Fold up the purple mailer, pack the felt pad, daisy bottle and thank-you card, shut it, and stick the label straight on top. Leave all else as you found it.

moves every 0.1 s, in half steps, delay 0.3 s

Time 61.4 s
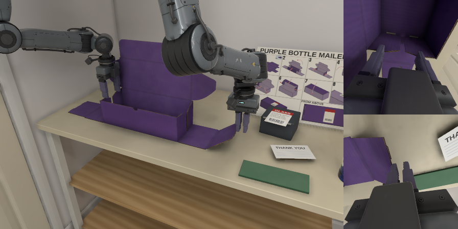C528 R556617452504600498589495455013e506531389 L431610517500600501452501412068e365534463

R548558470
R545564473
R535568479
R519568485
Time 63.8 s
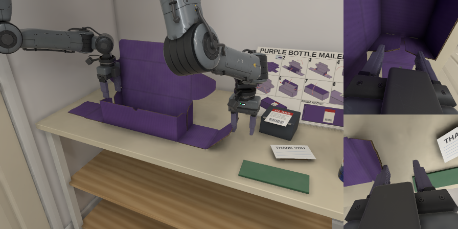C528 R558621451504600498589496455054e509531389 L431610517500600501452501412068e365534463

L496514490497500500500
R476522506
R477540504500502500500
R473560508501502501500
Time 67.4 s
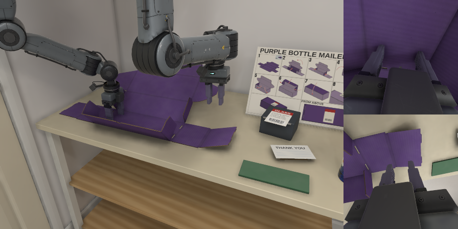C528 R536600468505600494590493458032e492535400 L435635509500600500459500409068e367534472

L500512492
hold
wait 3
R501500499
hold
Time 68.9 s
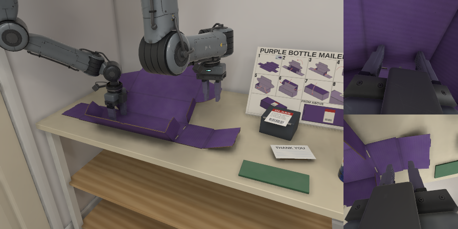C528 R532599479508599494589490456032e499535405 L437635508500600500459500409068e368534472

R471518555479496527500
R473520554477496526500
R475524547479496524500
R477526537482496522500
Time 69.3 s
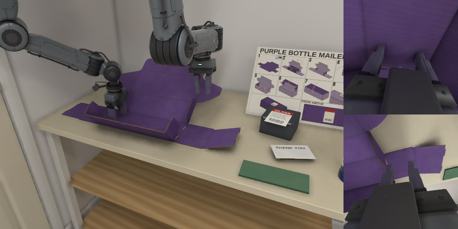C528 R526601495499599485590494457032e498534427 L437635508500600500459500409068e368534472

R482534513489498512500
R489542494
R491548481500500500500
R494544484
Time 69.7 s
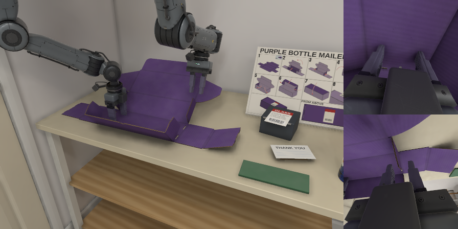C528 R520607505483594470592503460032e504528445 L437635508500600500459500409068e368534472

R496528490
hold
R502500496
R502500496500500500468
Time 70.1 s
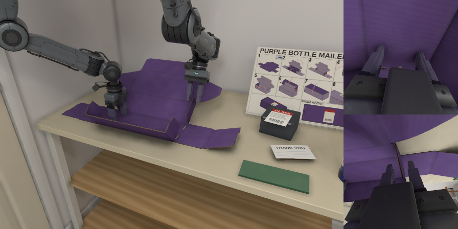C528 R518617503483594469592503460032e507527444 L437635508500600500459500409068e368534472

hold
hold
hold
hold
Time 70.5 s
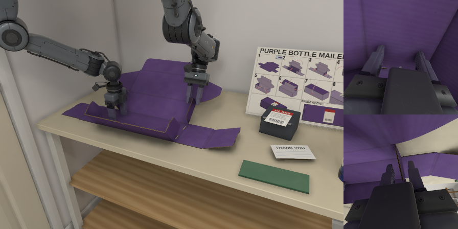C528 R518617502483594469592504460032e507527444 L437635508500600500459500409068e368534472

hold
hold
hold
hold
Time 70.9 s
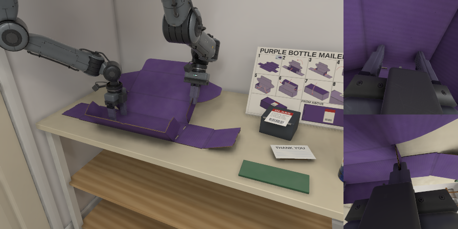C528 R518617503483594469592504460002e507527444 L437635508500600500459500409068e368534472

hold
R498498486513500494500
R491494475528500486500
R489494470532502482500
R492496470531502483500
R492500470529500485500e521508395
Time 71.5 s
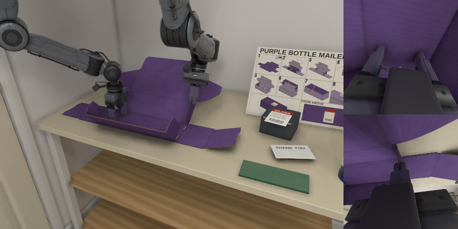C528 R517616501488597480592503461002e503532433 L437635508501600500459500409068e369534472

R490502468529500485500
R489504467529500485500
R486506467529500485500
R486510467528500486500
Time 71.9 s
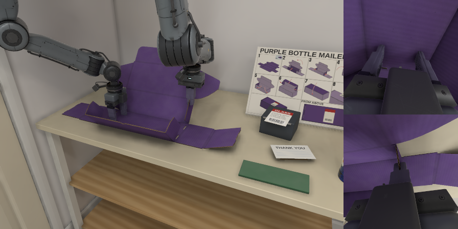C528 R515614495500600505592502461002e507534409 L438635508501600500459500409068e369534472

R485514468529500487500
R483518467526498487500
R483522467526498487500
R483526467526498487500
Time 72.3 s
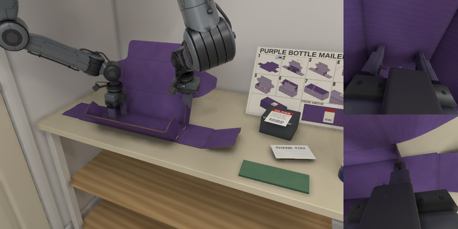C528 R512614490512594531592501461002e523527391 L438635508500600500459500409068e369534472

R486526467522498488500 L498506491
R490522477510500493500 L502472490
R495518486 L503432489
L507410496
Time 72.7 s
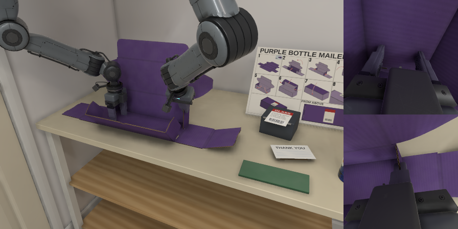C528 R510616484522581554593500462002e526524384 L438635508500600500459500409068e368534472

L504408499
L489412502496500501500
L470420511493500504500
L448438525490500507500
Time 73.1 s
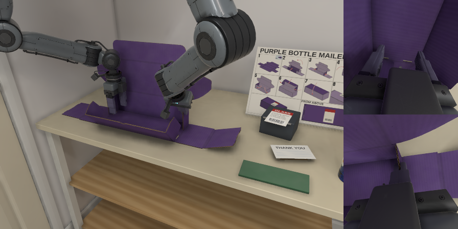C528 R509616484523580556593500462002e525524384 L439618506501600500459500409068e364534465

L434462532485500508500
L446500527488500508500
L469528520494500505500
L484532512497500503500
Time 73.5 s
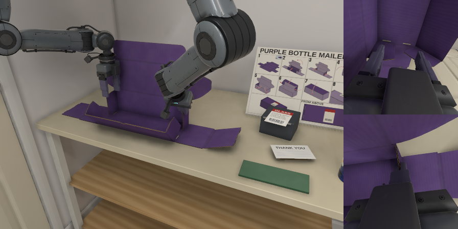C528 R509616484523580556592500462002e525524384 L429604511498600492459492409068e373534451

L493524501
L497516497
hold
hold
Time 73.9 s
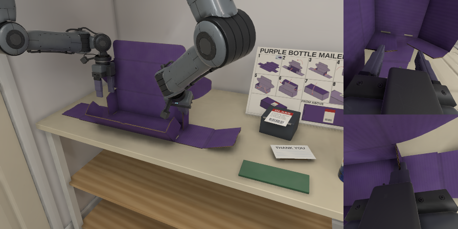C528 R509616484523580556592500462002e525524384 L425609514496599490459489410067e374534454

R496516490491500502530
hold
hold
hold
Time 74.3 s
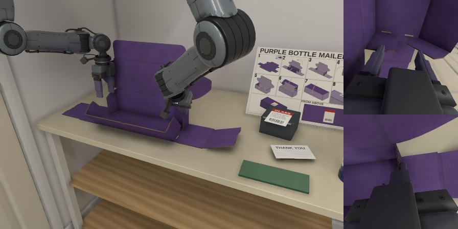C528 R509616484523580556592500462002e525524384 L425609514496599491459490410067e373534454

hold
R501498499
R500492494
R494462478500498500500
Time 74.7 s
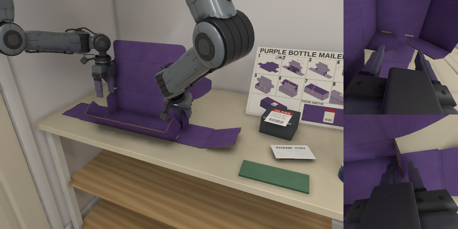C528 R509618483522582553592499462032e525524384 L425609515497600491459490409067e373534454

R488432460e531468459
R482426444499500501500e531464456
R474436435494502503500
R463464423486504505500
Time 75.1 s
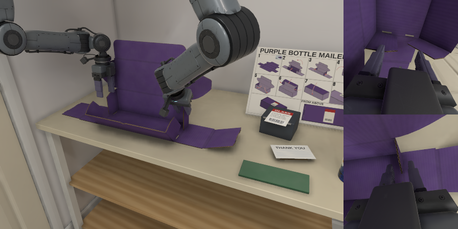C528 R508610478522582553593499463032e528520379 L425609515497600491459490409067e373534454

R455494414480506507500
R458518420478506509500
R467530436481506509500
R483538469488504505500
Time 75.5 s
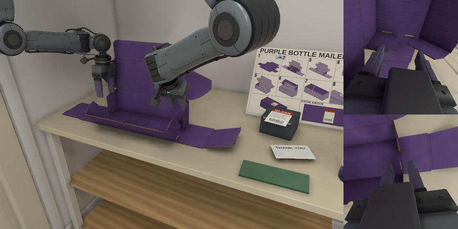C528 R500601461520587544592499460032e530515370 L425609515497600491459490409067e373534454

R500544500e494512514
R508544517
R509540516
R504524507
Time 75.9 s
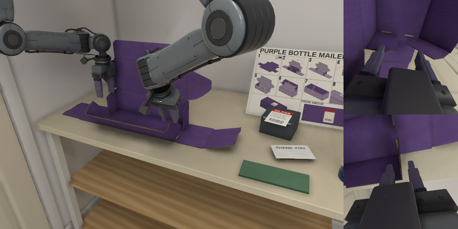C528 R496609454517592535591499458032e527516369 L425609514497600491459490409067e372534454

R501508501
hold
R501500499500500500468
hold
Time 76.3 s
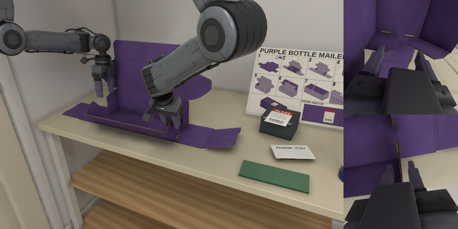C528 R497615456517592535591499458032e526518372 L425609515497600491459490409067e372534454

hold
hold
hold
hold
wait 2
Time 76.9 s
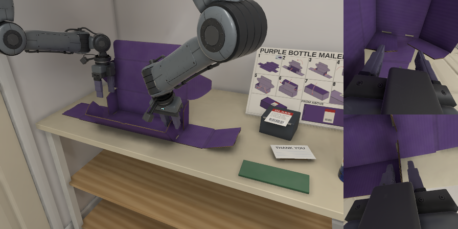C528 R497615456517592535591499458016e526518372 L425609515497600491459491409067e372534454

hold
hold
R508502512486502505500
R514504525472502511500
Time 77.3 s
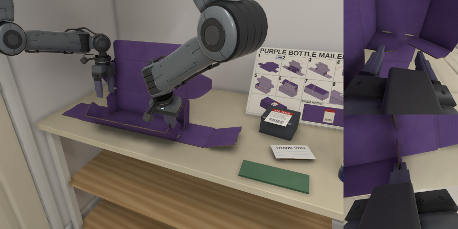C528 R497615456517592536591500458002e526518371 L425609515497600491459491409067e372534454

R517506531469500514500
R518510532471502513500
R520512531472502511500
R520516528474502510500
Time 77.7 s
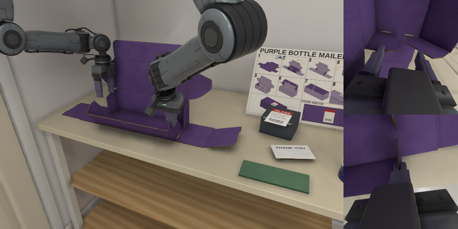C528 R498614459510597522591500459002e523520373 L425609515496600491459490409067e372534454

R520518528473502508500
R520522525471500510500
R519524524472500511500
R515524519474500510500 L497514494496500501500
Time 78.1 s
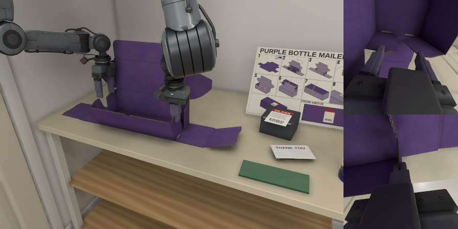C528 R501615465499600499591500458002e498531386 L425609515496600491459490409067e372534454

R508520509486500505500 L499516493501500499500
R504514499 L499518490506500497500
R503512495 L499520487509500498500e457494509
L502520487509500495500e457494512
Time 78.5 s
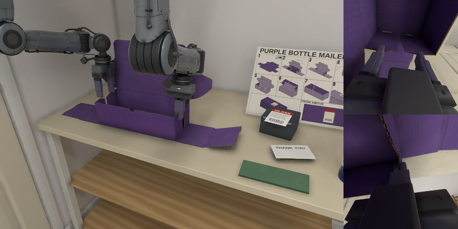C528 R503617471489596476591500458002e488535406 L425609515497600492459492409067e370534455

Le478498509
L500516492497500500500
L499516490
hold
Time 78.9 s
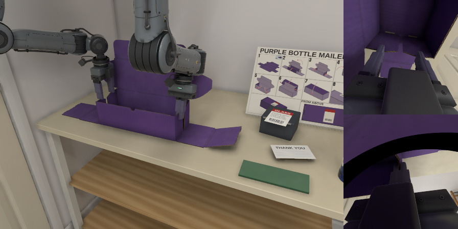C528 R504617471489596476590500457002e488535406 L425610515501600502459502409068e361532457

R502512493503498497534
hold
hold
hold
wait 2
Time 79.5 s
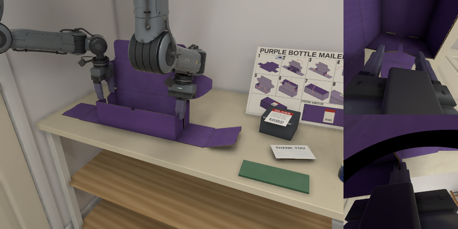C528 R504617471489596476591500457004e488535406 L426610515501600502459502409067e361532457

hold
R501498499501500499500
R503492500501500499478
R511462506
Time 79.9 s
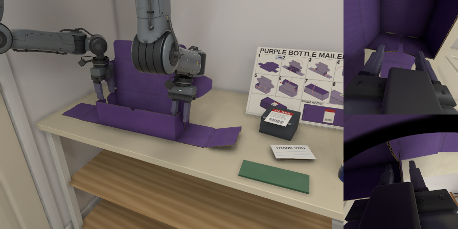C528 R504618470490597477591499458036e490535405 L425610515501600501459501409068e361533456

R526434509501502499500
R554450492506504497500
R582484469509504495500
R594504461512506492500
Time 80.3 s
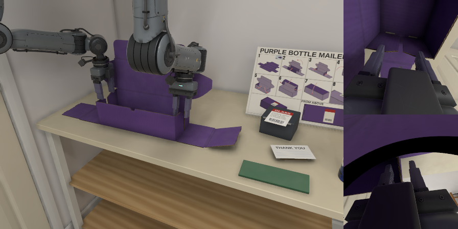C528 R507610472490597478590499457029e485535405 L425610514501600501459501409068e362533456

R596510463510506491500
R594518461509504492500e554498470
R593526463510500491500e566494465
R591530464509498489500e572490457
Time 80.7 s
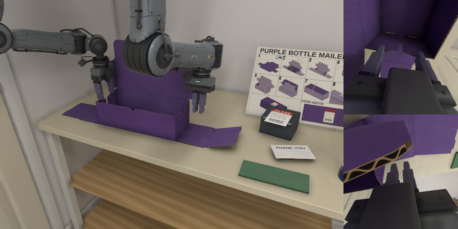C528 R526609465495599486588498453014e488535400 L425610514501600501459501409068e362533456

R587536462508498491500e575484457
R586538464509496492500
R586540464507496493500
R574546466506494497500
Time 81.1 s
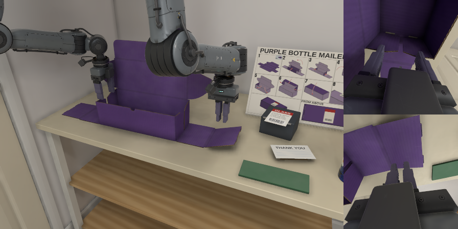C528 R546616458501600493589496454014e504533392 L425610514501600501459501409068e362532456

R558552472506494500500
R532556482503496500500
R510554493
R499532499
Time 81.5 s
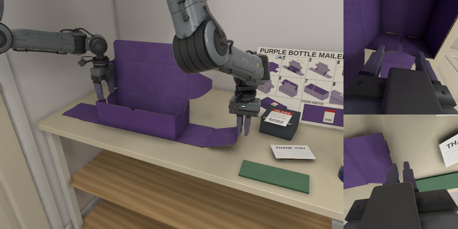C528 R563626451504600498590496457014e517529390 L425610514501600501459501409068e362532456

R500510497
hold
hold
hold
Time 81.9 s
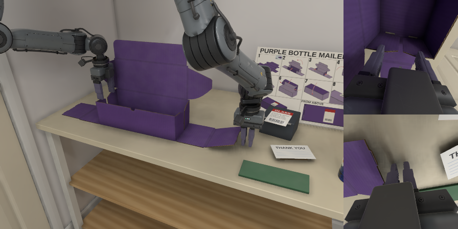C528 R564634450504600499591496458014e520529393 L426610514501600501459501409068e362532456

hold
R493502507
R485504516500498500500
R483500517
R485492513
R482480510
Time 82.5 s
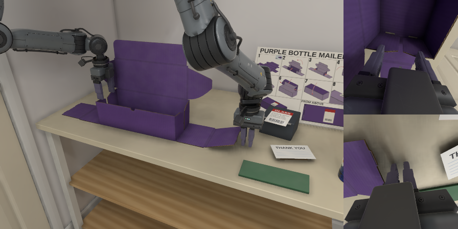C528 R563634452504600499591496458014e519529394 L426610514501600501459501409068e362532456

R477470513
R474468513
R469470514
R467474514
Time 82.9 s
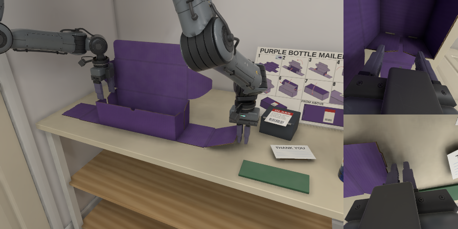C528 R560631454504600499591496459013e517530392 L426610514501600501459501409068e362532457

R465476512
R467476511
R468480512
R480490507
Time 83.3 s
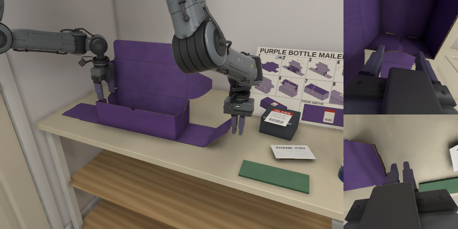C528 R554624457504600499591496459014e512531390 L426610514501600501459501409068e362532456

R493498501
hold
hold
R499500499500500500540
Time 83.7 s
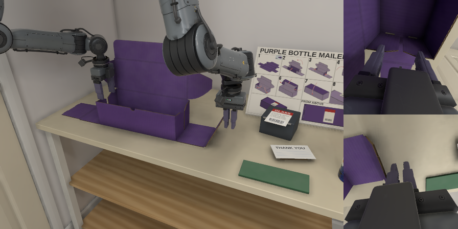C528 R549620460504600499591496459014e509531390 L426610514501600501459501409068e362532456

R499500499500500500540
R500500497500500500540
R500502497500500500540
R499502499500500500540
R499500499499500499540
R499500499499500499540
R500500497500500500540
